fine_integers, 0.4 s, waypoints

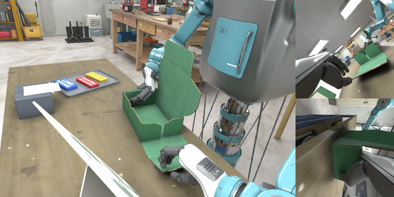R 482 -59 32, 79 0 -61, 5 100 7, 3, tips 13 39 122, 22 57 124, 4 59 125. L 514 312 51, 20 -64 -74, -29 68 -67, 16, tips 15 -31 124, 21 -62 125, 4 -62 125. Base. Camera 714 600 404, -36 -81 -46, -92 38 6
48203,-5903,3212,880,22314,490,346,1255,3940,12201,2156,5715,12353,409,5856,12535,51378,31163,5122,-5369,28081,-10968,1552,1516,-3149,12421,2118,-6204,12535,417,-6197,12495,0,0,0

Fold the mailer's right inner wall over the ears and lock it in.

48107,-6094,2123,840,22282,265,0,1897,6339,11079,2003,4433,11789,421,4610,11933,50628,29485,2652,-5487,28034,-10966,1583,1513,-3160,12421,2120,-6210,12534,419,-6204,12492,1,0,0
